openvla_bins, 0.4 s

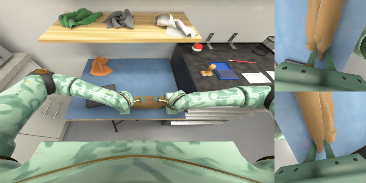R 175 84 584, -1 20 98, -1 -98 20, 26. L -60 86 583, 0 21 98, -1 98 -21, 26. Base. Head 0 58. Camera 1381, 0 -53 -85

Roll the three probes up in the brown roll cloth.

128 129 129 128 128 129 31 128 128 130 129 127 127 32 128 128 128 128 128
